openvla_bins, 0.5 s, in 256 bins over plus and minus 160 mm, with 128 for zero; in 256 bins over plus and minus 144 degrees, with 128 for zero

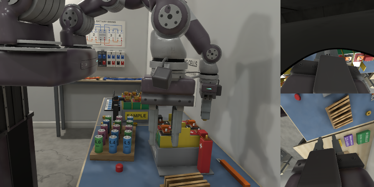R 47 88 402, -4 98 21, 100 5 -4, 32. L 242 79 750, -2 98 21, -21 20 -96, 20. Base. Camera 349, 3 -98 -21

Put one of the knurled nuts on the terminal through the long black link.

128 128 128 128 128 128 88 82 89 105 128 122 127 1 128 128 128
